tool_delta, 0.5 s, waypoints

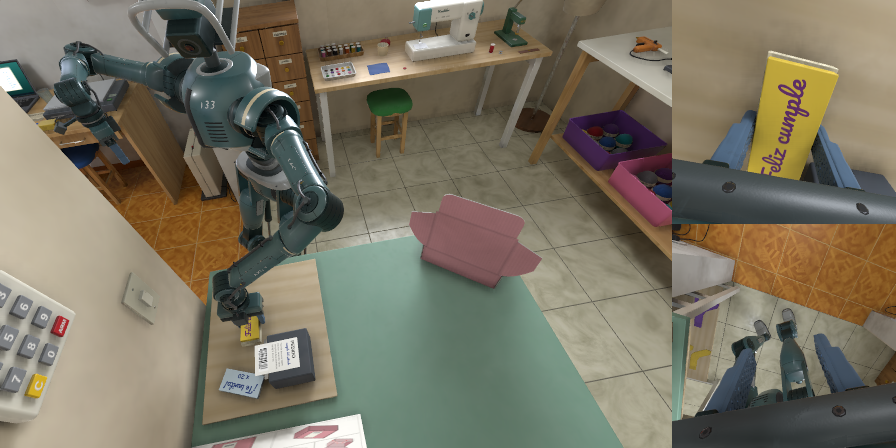R -728 588 799, 0 100 0, -66 0 75, 60. L -318 873 360, 0 100 -1, 99 0 16, 54. Base. Camera 1727, -6 78 63, 100 8 0

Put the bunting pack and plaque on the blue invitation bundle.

R499500500 L494502441500500470498 B500500500
